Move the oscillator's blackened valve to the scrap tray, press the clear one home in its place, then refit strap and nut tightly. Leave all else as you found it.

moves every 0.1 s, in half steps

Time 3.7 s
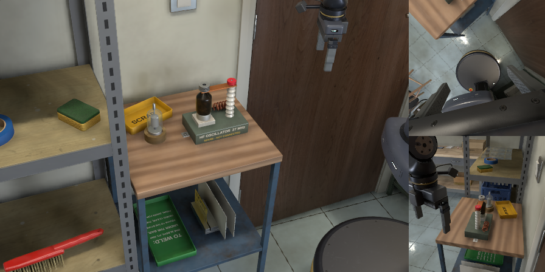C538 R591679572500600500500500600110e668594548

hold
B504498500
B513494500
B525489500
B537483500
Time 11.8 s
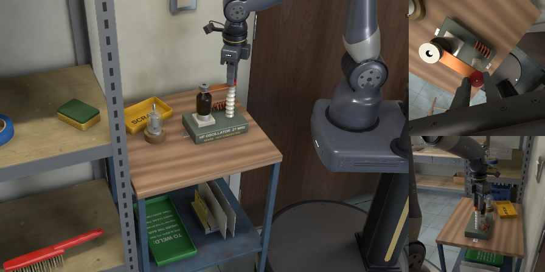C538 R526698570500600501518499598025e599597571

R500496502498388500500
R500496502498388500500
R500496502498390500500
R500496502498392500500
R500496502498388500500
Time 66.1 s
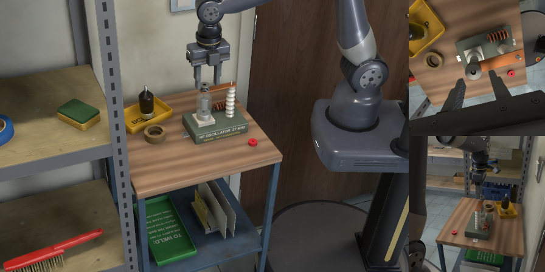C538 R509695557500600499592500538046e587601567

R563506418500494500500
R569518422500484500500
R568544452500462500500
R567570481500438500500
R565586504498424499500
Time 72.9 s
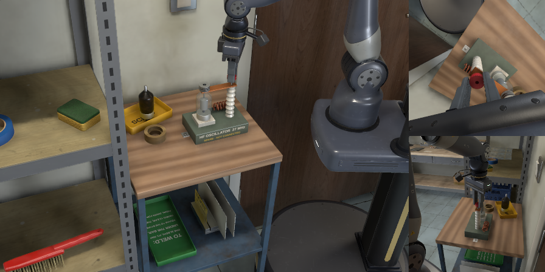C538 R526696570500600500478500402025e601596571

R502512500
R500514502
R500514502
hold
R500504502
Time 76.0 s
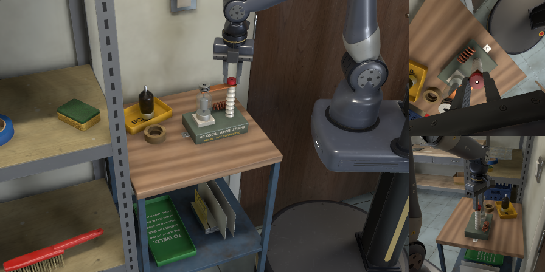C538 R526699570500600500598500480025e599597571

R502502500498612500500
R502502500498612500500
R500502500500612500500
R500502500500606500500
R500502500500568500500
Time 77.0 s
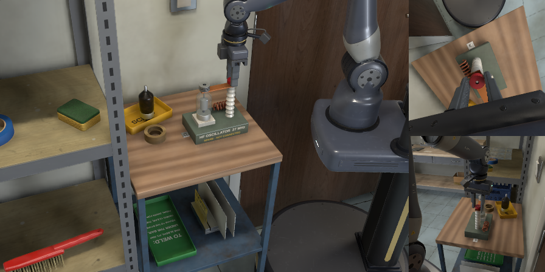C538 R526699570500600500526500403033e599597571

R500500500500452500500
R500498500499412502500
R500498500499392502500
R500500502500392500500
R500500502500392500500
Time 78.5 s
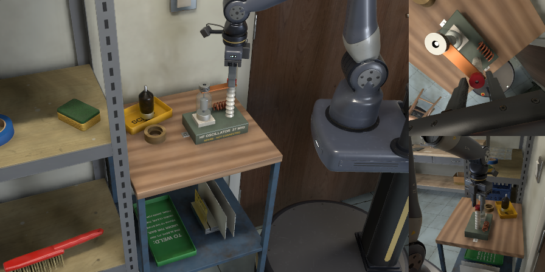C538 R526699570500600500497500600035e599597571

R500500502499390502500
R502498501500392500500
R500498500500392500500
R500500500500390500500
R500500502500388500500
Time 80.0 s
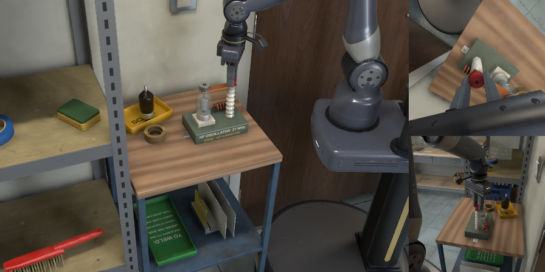C538 R526699570500600500476500403025e599597571

R500498502500540500500
R500498502500588500500
R500500502500608500500
R500500502500610500500
R500498502500610500500
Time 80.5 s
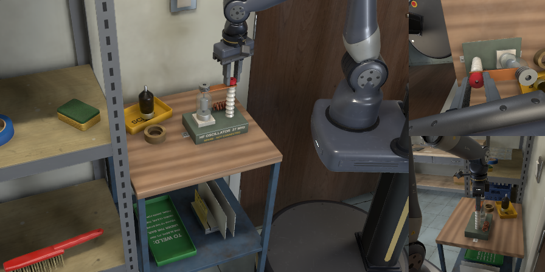C538 R526699570500600500412500453025e599597571

R500498502500610500500
R500498500500610500500
R500500500500612500500
R500500500498612500500
R500500500498610499500
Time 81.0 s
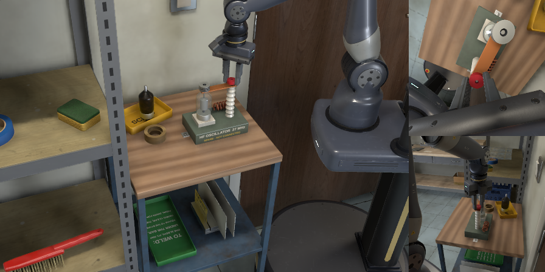C538 R526699570500600500415500552025e599597571

R500500502498610499500
R500498502498610500500
R500498502498612499500
R500500500498612499500
R500500502498610499500
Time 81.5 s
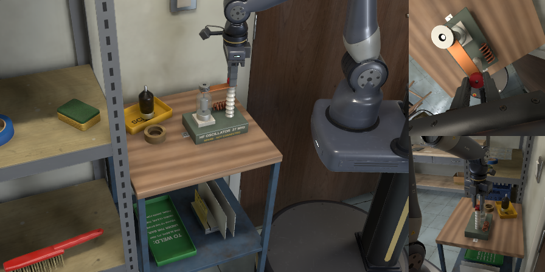C538 R526699570500600500501500600025e599597571

R500500502498612499500
R500500502498610499500
R500498502498612500500
R500498502498612500500
R500500502498608500500
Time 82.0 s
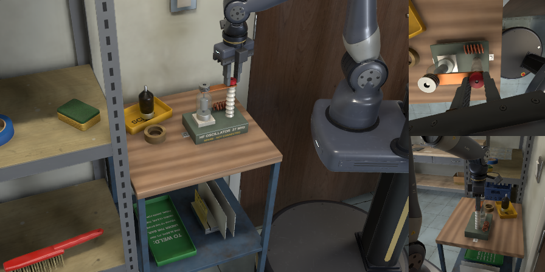C538 R526699570500600501587500549025e599597570

R500498502498610500500
R500498502498610500500
R500498502498612500500
R500498502498612500500
R500500502498612500500
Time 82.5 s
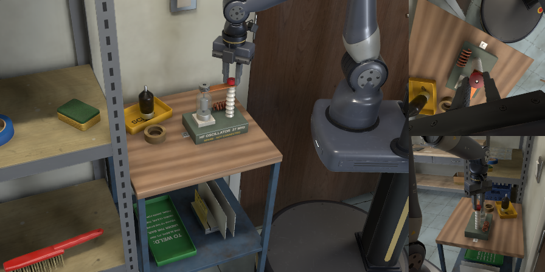C538 R526699570500600500587500450025e599597571

R500500502498610500500
R500498502500610500500
R500498502500604500500
R500498502500564500500
hold
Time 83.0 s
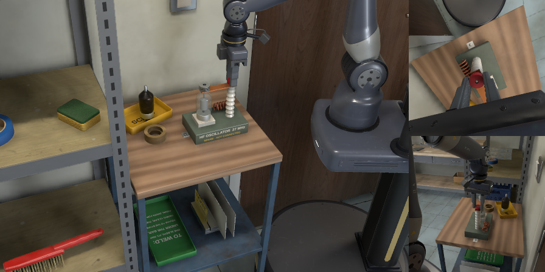C538 R526699570500600500524500403025e599597571

hold
R500498502500500500500
hold
R500498502500500500510
R500498502500498500500
R500498502500488500500
R502500501500452500500
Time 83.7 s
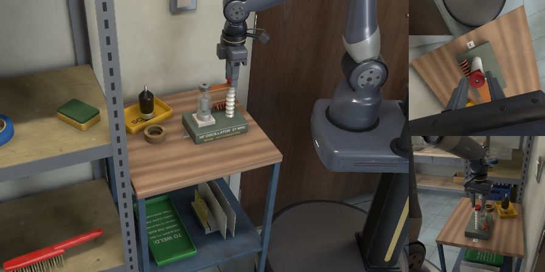C538 R526699570500600500528500404035e599597571

R502500500500412500500
R502500500500392500500
R500500500498390500500
R500500502498390500500
R500500502500390502500
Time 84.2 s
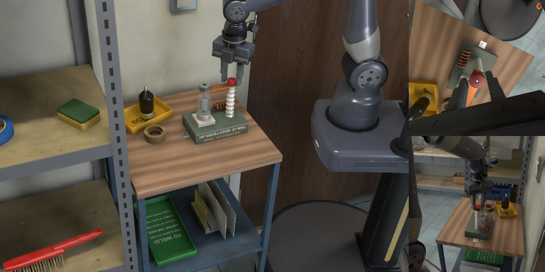C538 R526699570500600500594500465035e599597571

R502498501500390502500
R502498500500390500500
R500500502500388500500
R500500502500390500500
R502500501500392500500
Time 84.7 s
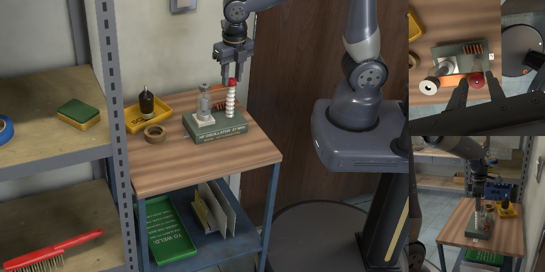C538 R526699570500600500578500562035e599597571

R502500500500388500500
R500498500500388500500
R500498500498392500500
R500500502499390502500
R500500502500390502500
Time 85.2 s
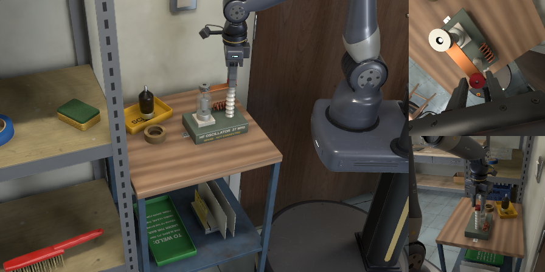C538 R526699570500600499487501599035e599597571

R502498501500390502500
R502498500500388500500
R500500502500390500500
R500500502500390500500
R500500502500388502500
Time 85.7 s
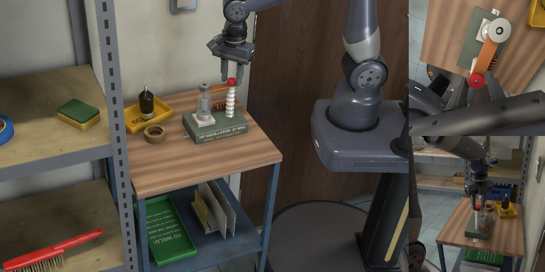C538 R526699570500600499408500539035e599597571

R500498500500390502500
R502498500500392502500
R502500500500392500500
R500500502500390500500
R500500502500390502500
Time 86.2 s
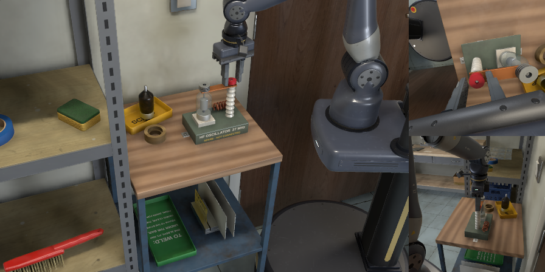C538 R526699570500600500419500441035e599597571

R502498501500390502500
R502498500500398500465
R500500500500434500500
R500500502500482500500
R500500502500540500500
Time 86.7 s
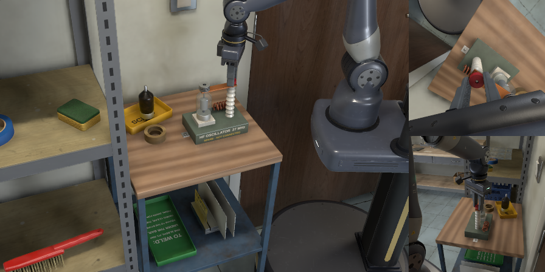C538 R526699570500600500475500403025e599597571

R500500502500586500500
R500500502500608500500
R500500502500610500500
R500500502500612500500
R500500502500610500500
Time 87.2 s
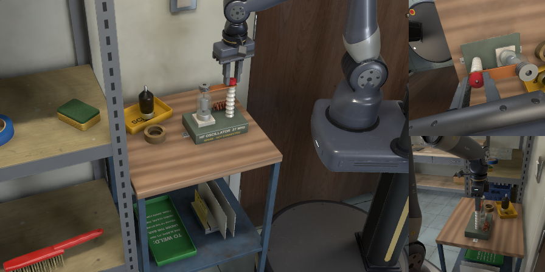C538 R526699570500600500407500463025e599597571

R500500502500610500500
R500500502500612498500
R500500502500610498500
R500500502500612498500
R500500502498612499500
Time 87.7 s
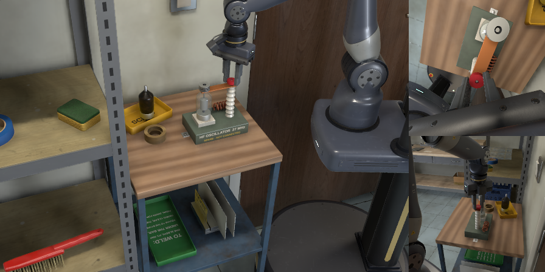C538 R526699570500600500420499560025e599597571

R500500502498612499500
R500500502498610499500
R500500502498612499500
R500500502498610499500
R500500502498610499500
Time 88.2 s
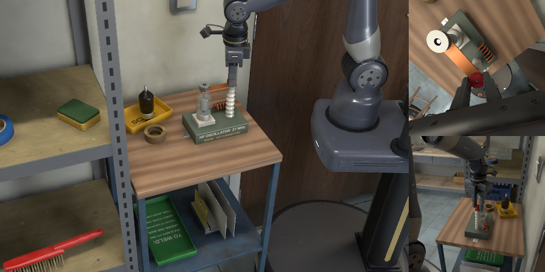C538 R526699570500600501512499599025e599597571

R500500502498610499500
R500500502498610500500
R500500502498610500500
R500500502498610500500
R500500502498610500500
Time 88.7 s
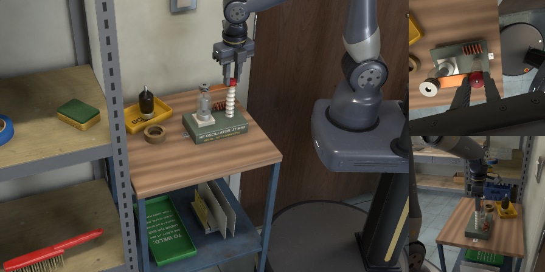C538 R526699570500600501591499541025e599597570

R500500502498612500500
R500500502498612500500
R500500502498612500500
R500500502499610502500
R500500502499612502500
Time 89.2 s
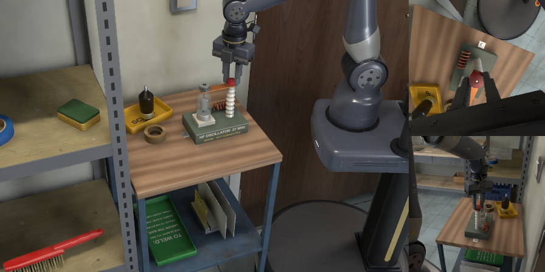C538 R526699570501600500581499441025e599597571

R500500502500610502500
R500500502500600500500
R500500502500562500500
R500500502500524502500
hold
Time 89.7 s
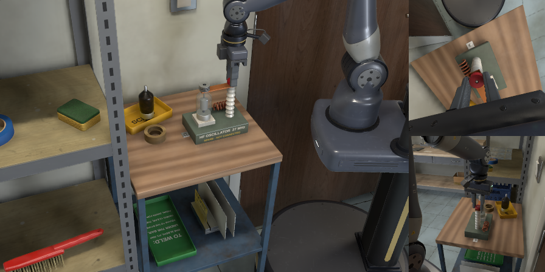C538 R526699570500600500524500403025e599597571

hold
R500500502500496500510
R500500502500488500500
R500500502500452502500
R500500500500412502500
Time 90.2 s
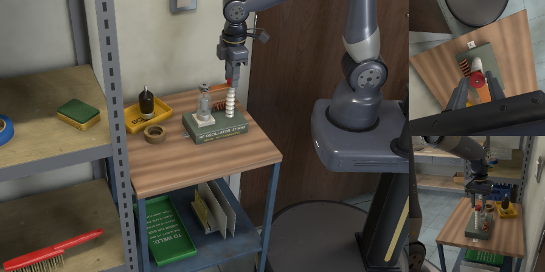C538 R526699570500600499539499408035e599597571

R502498500500392502500
R502498500500390502500
R500500502500390500500
R500500502500390500500
R500500502500388500500
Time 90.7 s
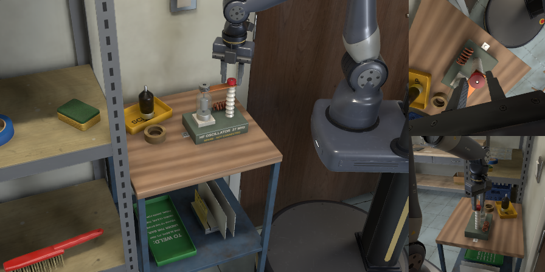C538 R526699570500600500599500484035e599597571

R502498500500388502500
R500500500500392500500
R500500502500388500500
R500500502500392500500
R502498501498390500500
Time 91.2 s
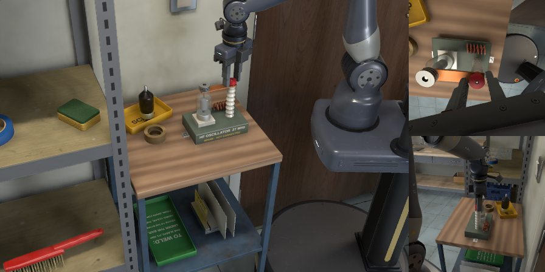C538 R526699570500600500564500577035e599597571

R502498500500390500500
R500498500500388502500
R500500500500390502500
R500500502500392500500
R502500501500390500500
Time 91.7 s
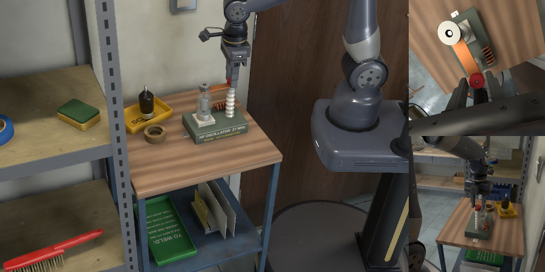C538 R526699570500600500467500594035e599597571

R502500501500388500500
R500498502500390500500
R500498500500390500500
R500500500500388502500
R502500501500390502500
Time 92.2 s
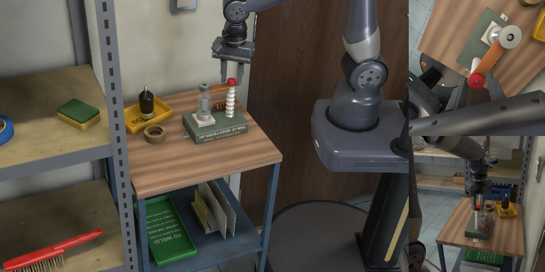C538 R526699570500600500402500520035e599597571

R502500501500388500500
R500500502500390500500
R500500500500390500500
R500498500500390502500
R500498500499388502500
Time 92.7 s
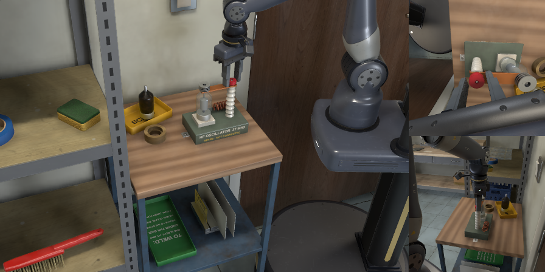C538 R526699570500600500432500426035e599597571

R502498501498396500465
R502500501500434500500
R500500502500480500500
R500500502500540500500
R500500502500586500500
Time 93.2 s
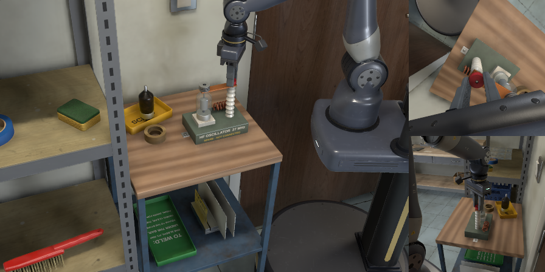C538 R526699570500600499464499407025e599597571

R500500502500606500500
R500500502500612498500
R500500502500610498500
R500500502500612498500
R500500502500610498500
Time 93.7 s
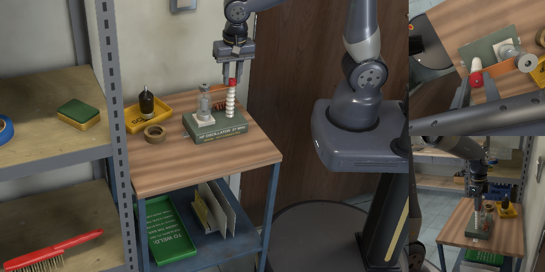C538 R526699570499600500402499482025e599597571

R500500502500612498500
R500500502500610498500
R500500502500610498500
R500500502498610499500
R500500502498612499500
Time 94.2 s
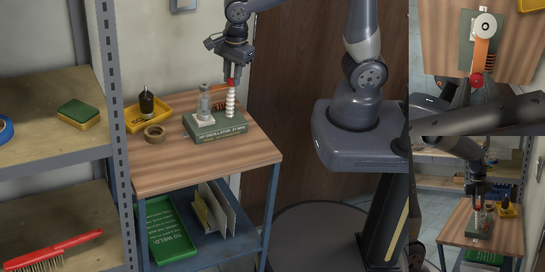C538 R526699570499600501434499575025e600597570

R500500502498612499500
R500500502498608499500
R500500502496610499500
R500500502496610499500
R500500502496612499500
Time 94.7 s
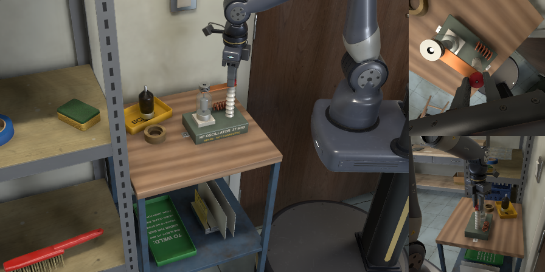C538 R526699570500600501531499595025e599597570

R500500502496612499500
R500500502496612501500
R500500502496612501500
R500500502496612501500
R500500502498612500500
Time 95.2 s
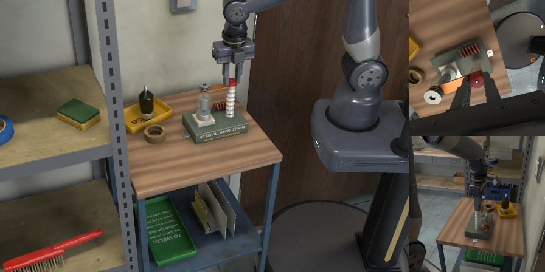C538 R526699570501600501598499521025e599597571

R500500502498610500500
R500500502499610502500
R500500502499612502500
R500500502500612502500
R500500502500610500500
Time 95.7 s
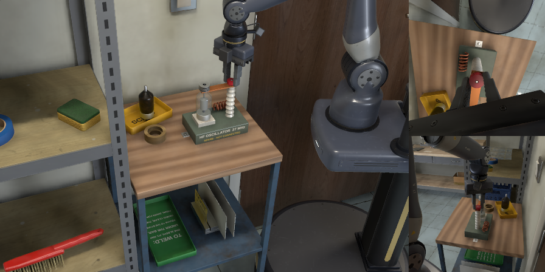C538 R526699570500600500567500426025e599597571

R500500502500602500500
R500500502500564500500
R500500502500528500500
hold
hold
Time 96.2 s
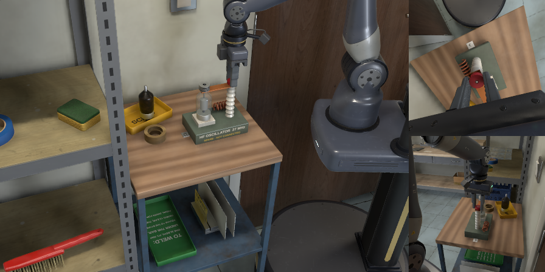C538 R526699570500600500526500403025e599597571

R500500502500502500510
R500500502500494500500
R500500500500464500500
R500500500500432500500
R502498501500416500500
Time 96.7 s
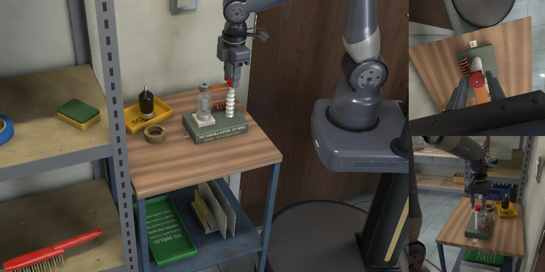C538 R526700570500600500551500414035e599597571

R502498501500414502500
R500500502499414502500
R500500500500420500465
R500500500500448500500
R502498500500484500500
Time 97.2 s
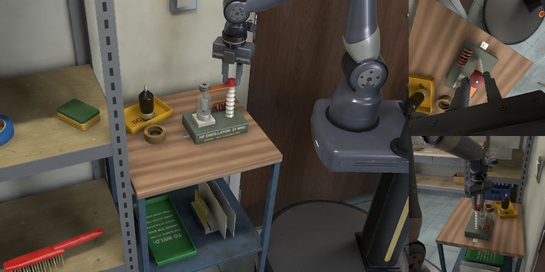C538 R526700570500600500594500467026e599597571

R500500502500522500500
R500500502500550500500
R500500502500566500500
R500500502500564500500
R500500502500544500500
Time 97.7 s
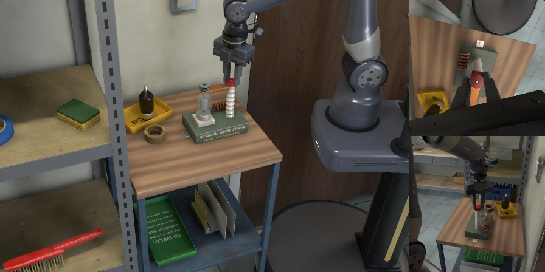C538 R526700570500600500576500435025e599597571

hold
hold
R500498500500508500500
hold
hold
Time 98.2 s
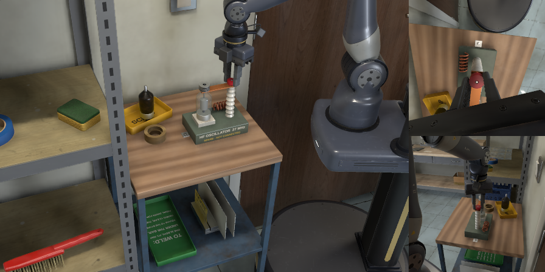C538 R526700570500600500571500430025e599597571

R500498502500506500520
hold
hold
hold
R500498500500500500535
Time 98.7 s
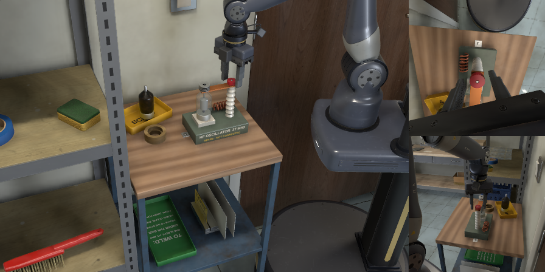C538 R526699570500600500570500428045e599597571

R500480500
R504458501
R523436502
R544422501
R562424501
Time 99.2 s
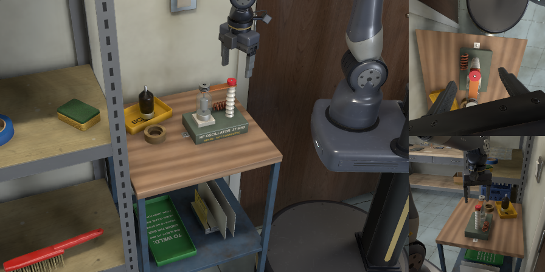C538 R530687570499600500570500428080e609595571

R571432502
R561450503
R540466502
R521484501
R506496500
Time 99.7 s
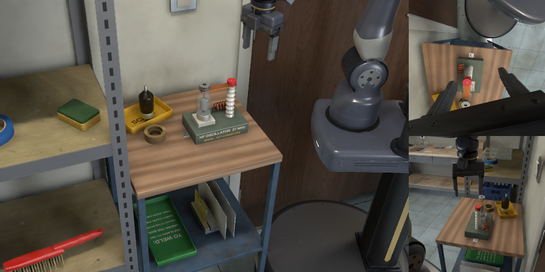C538 R544674570499600500570501428080e626594571

hold
hold
hold
hold
hold
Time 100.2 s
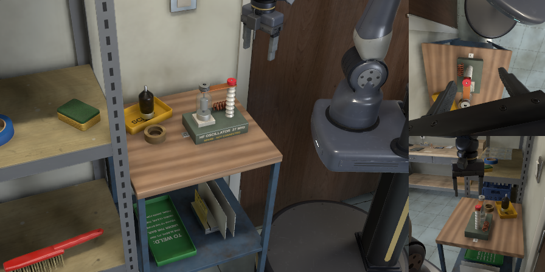C538 R544675570500600500570500428080e626594571

hold
hold
hold
hold
hold
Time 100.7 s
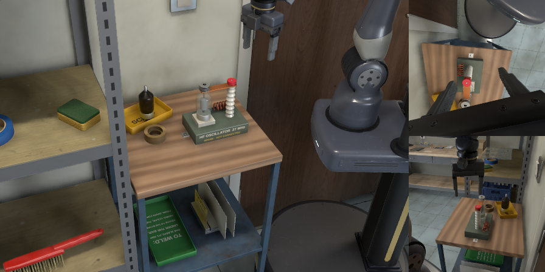C538 R544675570500600500570500428080e626594571

done
